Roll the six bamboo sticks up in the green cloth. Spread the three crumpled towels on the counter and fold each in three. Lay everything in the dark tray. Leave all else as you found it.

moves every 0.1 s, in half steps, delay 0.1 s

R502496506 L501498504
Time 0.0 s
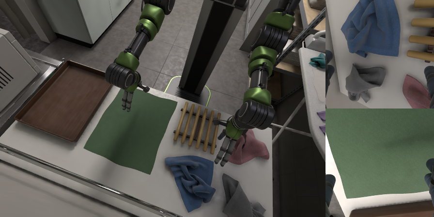C560 R481665358500600500460500408126t500425646i512574647m488574647e508579417 L576656294481588456535548581126t500575645i512426647m488426647e615593384

B502497501
B507489502
B514478504
B520468506
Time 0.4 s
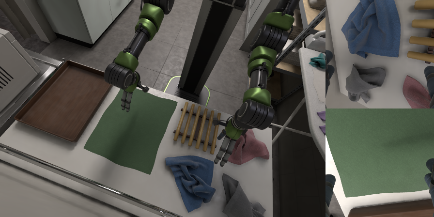C560 R477664356500600500461500408126t500425646i512574647m488574647e503578415 L572656293481588456534548581126t500575645i512426647m488426647e610593384

B526459508
B531452508
L496498501 B534447509
B536445510
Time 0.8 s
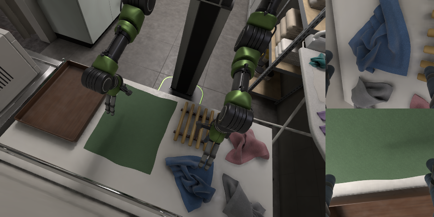C560 R457665350500600500463500407126t500425646i512574647m488574647e481578409 L553656289482588456533547582126t500575645i512426647m488426647e590593380

B536445511
B534447510
B531451509
B527458508
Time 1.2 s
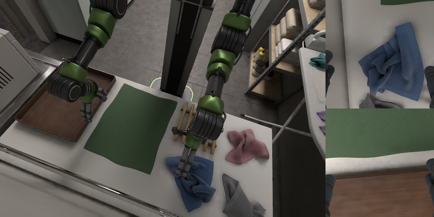C560 R434665341500600500466500406126t500425646i512574647m488574647e458579401 L533656283484588455530547583126t500575645i512426647m488426647e567593376

B522466507
B516475505
B509486503
hold
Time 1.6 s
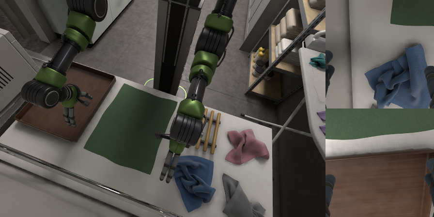C560 R423666336501600500467500406126t500425646i512574647m488574647e446579397 L522656280485588455529547583126t500575645i512426647m488426647e555594373

hold
hold
hold
hold
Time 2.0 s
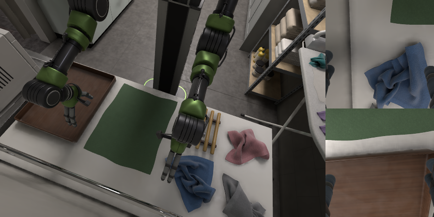C560 R425665337500600500467500406126t500425646i512574647m488574647e446579397 L524656281484588455529548583126t500575645i512426647m488426647e555594373

hold
hold
hold
hold
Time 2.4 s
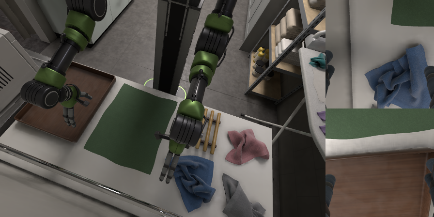C560 R424665337500600500467500406126t500425646i512574647m488574647e446578397 L523656280485588455529547583126t500575645i512426647m488426647e555593373

hold
hold
hold
R502498501498496499500t500507500i500493500m500493500 L499498504500502500500t500492500i500508500m500508500
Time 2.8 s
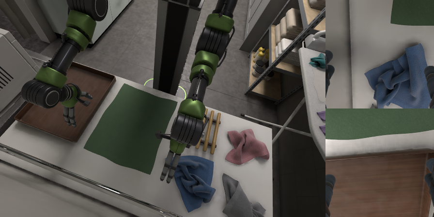C560 R424665337500600500467500406126t500425646i512574647m488574647e446578397 L523656280484588455529547583126t500575645i512426647m488426647e555593373

R506498498493492498500t500512500i500488500m500488500 L498498507499506498500t500488500i500512500m500512500
R511500493488486495500i500489500m500489500 L499500511498512499500t500488500i500512500m500512500
R513502488483480492500t500511499i500490499m500490499 L500502515497516497500t500489500i500511500m500511500
R516502483479472491500t500511500i500489500m500489500 L499504519497520497500t500489500i500511500m500511500
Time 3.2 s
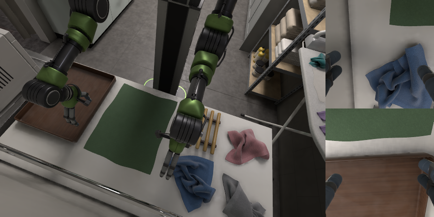C560 R426666334504600493476494403103t500439646i512559647m488559647e447582399 L523657282482588455536548580102t500561646i512441647m488441647e555595374

R518502483479468489500t500511500i500489500m500489500 L497502521497522495500t500489500i500511500m500511500
R520502482477466490500t500512500i500488500m500488500 L497504521497524495500t500489500i500511500m500511500
R521502484479466489500t500511500i500489500m500489500 L498504523497524495500t500489500i500511500m500511500
R522500488479466489500t500511500i500489500m500489500 L498504523497524495500t500489500i500511500m500511500
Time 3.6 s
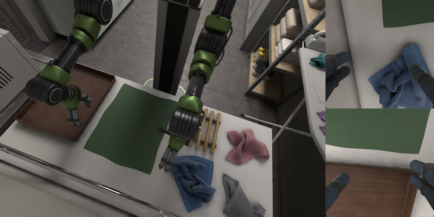C560 R429666331512598482493483402079t500451646i512548647m488548647e449587403 L522657285479588456547548574080t500549646i512452647m488452647e556597378

R521498492479464491500t500503500i500498500m500498500 L498502525497524495500t500489500i500511500m500511500
R522496496479464491500t500514498i500489499m500489499 L501502527498524494500t500489500i500512500m500512500
R522496498480464493500t500505500i500495500m500495500 L501502527498524494500t500488500i500512500m500512500
R523494500480464493500t500513498i500489499m500489499 L501502527498522492500t500488500i500512500m500512500
